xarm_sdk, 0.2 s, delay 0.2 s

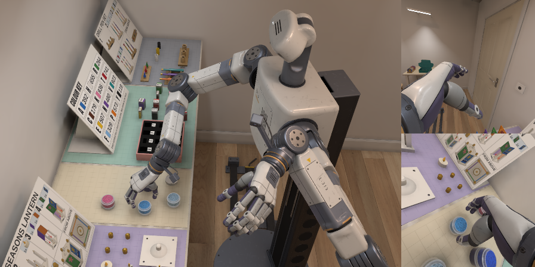R 523 -21 865, 0 0 -100, 97 25 0, 69, tips 15 5 124, 24 89 126, 6 88 126, -10 40 66, -22 39 59. L 374 466 1403, 81 18 -56, -10 -90 -43, 96, tips 15 12 123, 21 -106 124, 4 -106 125, -13 -107 122, -28 -104 102. Base. Camera 574 1041 2192, -17 -71 -69, -98 20 3
right.set_servo_cartesian([522.6, -21.1, 864.9, 179.8, -0.1, 104.6])
right.set_gripper_position(608)
right.move_thumb(15.4, 4.8, 124.5)
right.move_index(23.7, 88.6, 125.5)
right.move_middle(6.1, 88.4, 125.5)
right.move_ring(-10.0, 39.9, 65.7)
right.move_little(-21.7, 39.2, 59.3)
left.set_servo_cartesian([374.0, 465.8, 1402.7, -142.4, -45.4, -34.9])
left.set_gripper_position(850)
left.move_thumb(15.0, 12.0, 123.1)
left.move_index(21.1, -105.6, 124.2)
left.move_middle(4.0, -106.2, 125.3)
left.move_ring(-12.6, -106.9, 121.5)
left.move_little(-28.2, -104.4, 102.2)
base.move(0.0, 0.0, 0.0)

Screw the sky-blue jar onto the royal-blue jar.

right.set_servo_cartesian([521.5, -20.1, 828.0, 179.8, -0.1, 105.0])
right.set_gripper_position(610)
right.move_thumb(15.5, 4.2, 124.5)
right.move_index(23.4, 89.1, 125.4)
right.move_middle(6.1, 88.6, 125.5)
right.move_ring(-10.0, 39.9, 65.9)
right.move_little(-21.5, 39.2, 59.3)
left.set_servo_cartesian([374.0, 465.6, 1402.7, -142.4, -45.4, -34.9])
base.move(0.0, 0.1, 0.0)
